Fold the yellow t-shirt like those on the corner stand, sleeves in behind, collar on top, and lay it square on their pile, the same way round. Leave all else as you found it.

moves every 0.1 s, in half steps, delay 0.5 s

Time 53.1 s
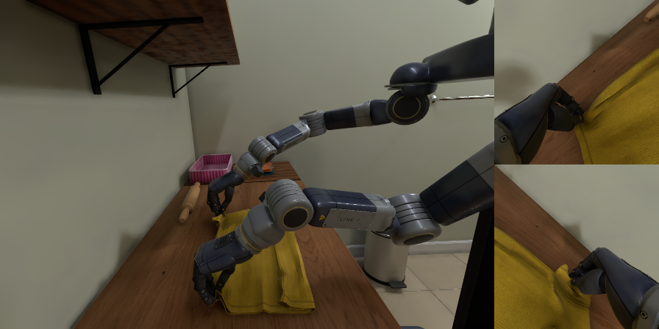C516 R474583413482598499402482489000t514545624i522552626m501551626r488546622l473549609e563525474 L478590345482598501598518495000t515461625i521448626m506449626r488453622l472451609e583567361

R545508495502514509500 L515502498502500509500
R543508494500516508500 L515504498502500509500
R538510495500514506500e504524491 L513504497500500508500
R532512496502514507500e501520490 L513504499500500508500
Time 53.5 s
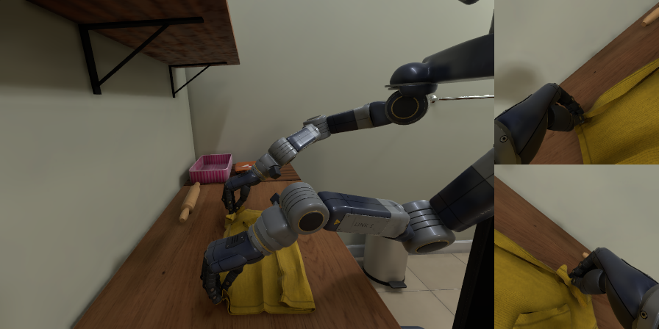C516 R485582413476597500403476502000t514545624i522552626m501551626r488546622l473549609e568530477 L481589345476597501597524495000t515461625i521448626m506449626r488453622l472451609e589571359

R528514497502514507500e499522487 L511504499500500508500
R524514496502512507500 L509506498500500508500
R519514497502512507500 L509506498500500506500
R516514496502512507500 L507504498500500506500
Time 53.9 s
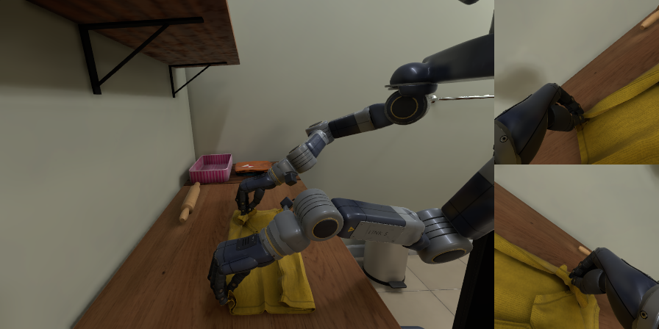C516 R493583412470595503405470511000t514546623i522552626m501551626r488546622l473549609e571537477 L484589345470595502595530495000t515461625i521448626m506449626r488453622l472451609e595575356

R513514497503510505500 L504504499500500506500
R509512498503510505500 L504504499500500506500
R504510499501508504500 L504504499501500504500
R505510497501506504500 L504504499501500504500e507500498
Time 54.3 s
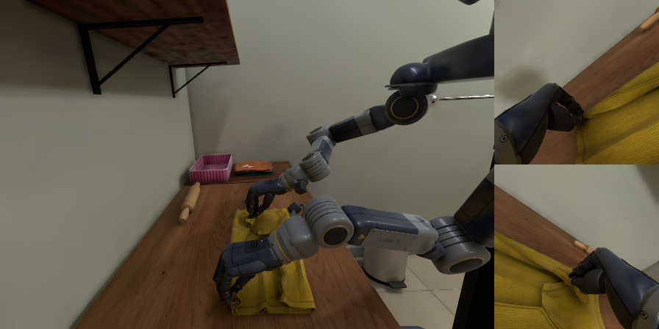C516 R500586412465593508409464522000t514546623i522552626m501551626r488546622l473549609e572542475 L486590344464593501593536495000t515461625i521448626m506449626r488453622l472451609e600578352

R502506499501504502500
hold
R502498500
hold
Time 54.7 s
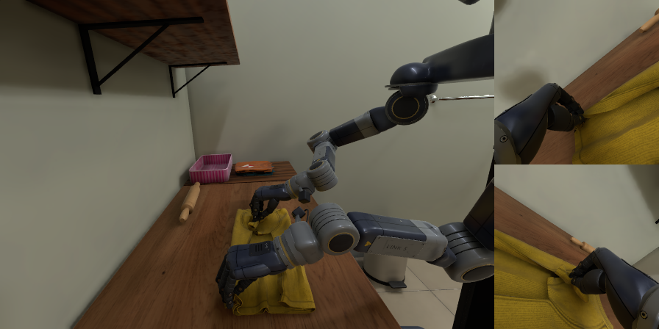C516 R503589412462592512413460527000t514546623i522552626m501551626r488546622l473549609e571546472 L486591344460592502592540495000t515461625i521448626m506449626r488453622l472451609e604580349

hold
hold
hold
hold
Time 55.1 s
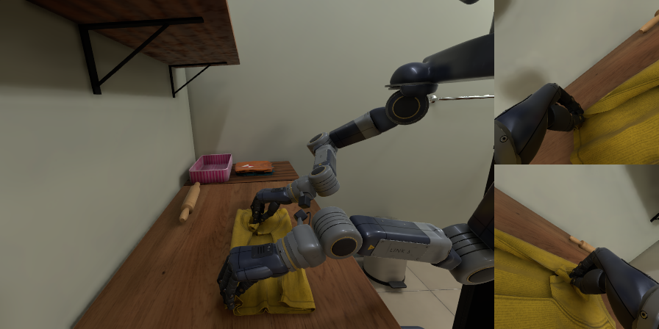C516 R503591412460591514415458531000t514546623i522552626m501551626r488546622l473549609e571547470 L487592344458591502591542495000t515461625i521448626m506449626r488453622l472451609e605580349

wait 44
L496500501500500498500
L487498501500500494500
L483496502500500492500
L481494503501500490500
L478494505499500489500
L476494504499500489500
L479494503501500490500
